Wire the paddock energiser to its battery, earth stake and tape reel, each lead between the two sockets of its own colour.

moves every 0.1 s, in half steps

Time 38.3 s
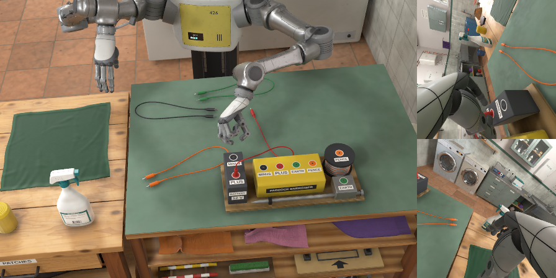C548 R405791585500600500486500401104t509490633i525612635m507613635r489613631e357783665 L510823536525579445592498539009t517467622i518431624m507453580r489457571e588793628

L524486557540504515500t500496499i501504498m500499500r500499500
L522490554540502515500t500501501i500498501m500500501r500500501
L522492552539502513500t500501500
L522494552539502513500
L522494552539502513500
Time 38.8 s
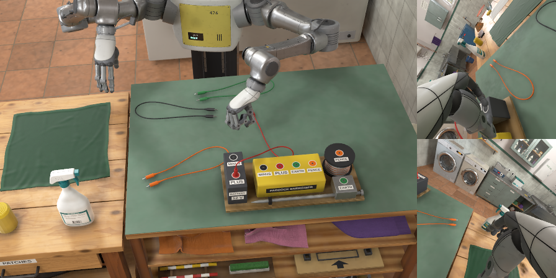C548 R405791585500600500486500401104t509490633i525612635m507613635r489613631e357783665 L515821551514595473593497536007t517466622i519432624m507453580r489457572e593789632

L523494549540502515500
L523496549540504515500
L521498550537504514500
L521500550537502514500e505502502
L522500552539502513500
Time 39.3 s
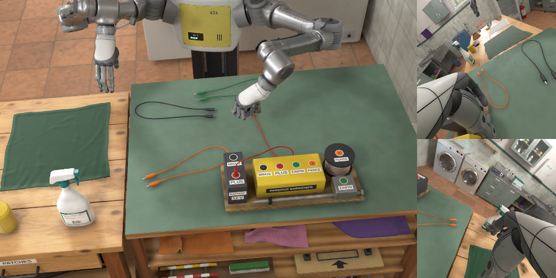C548 R405791585500600500486500401104t509490633i525612635m507613635r489613631e357783665 L520822565502600505595497532008t517467622i519432624m507453580r489457572e596789635

L522500552540502515500
L522504554540504515500
L523508555537504514500
L525512559537504514500
L525518561539502513500
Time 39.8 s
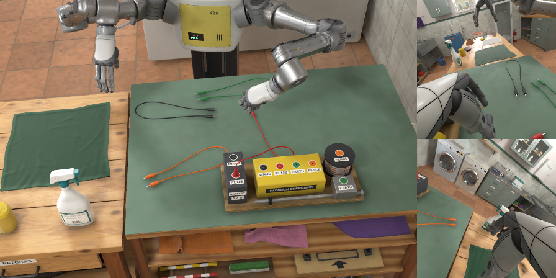C548 R405791585500600500486500401104t509490633i525612635m507613635r489613631e357783665 L525823580491592537596498528008t517467622i519432624m507453580r489457572e601793638

L525534559537502514500e521526511
L524554557535502514500e524532512
L518570549528502511500
L513578536
L507576523
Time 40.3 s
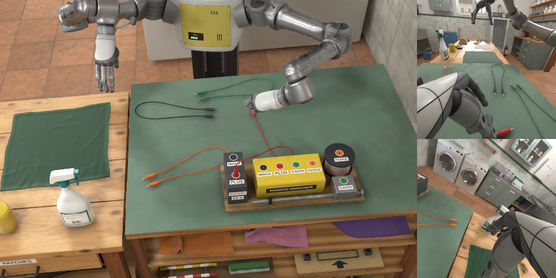C548 R405791585500600500486500401104t509490633i525612635m507613635r489613631e357783665 L530837593484579559596500527008t517467622i519432624m507453580r489457572e608801642

L503566514502500499500
L501546508
L500520504
hold
hold
